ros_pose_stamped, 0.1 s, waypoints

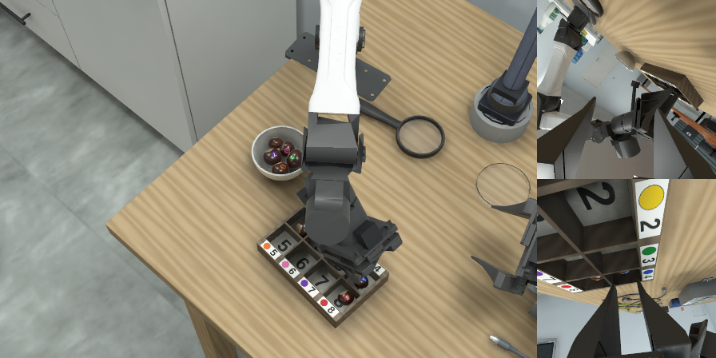R 401 -28 46, 12 62 -78, -98 19 0, 27. L 274 103 117, 3 -96 -27, 86 16 -48, 75. Camera 819 168 1093, -38 -34 -86, -60 80 -4
right_pose: {position: {x: 0.4009, y: -0.0281, z: 0.0461}, orientation: {x: -0.599, y: 0.727, z: 0.212, w: 0.257}}
right_gripper: {position: 0.0269}
left_pose: {position: {x: 0.2736, y: 0.1033, z: 0.1172}, orientation: {x: 0.389, y: 0.697, z: -0.517, w: 0.309}}
left_gripper: {position: 0.0750}

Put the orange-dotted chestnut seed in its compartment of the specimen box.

right_pose: {position: {x: 0.3960, y: -0.0404, z: 0.0687}, orientation: {x: -0.601, y: 0.726, z: 0.213, w: 0.257}}
right_gripper: {position: 0.0264}
left_pose: {position: {x: 0.2736, y: 0.1034, z: 0.1171}, orientation: {x: 0.389, y: 0.697, z: -0.517, w: 0.309}}
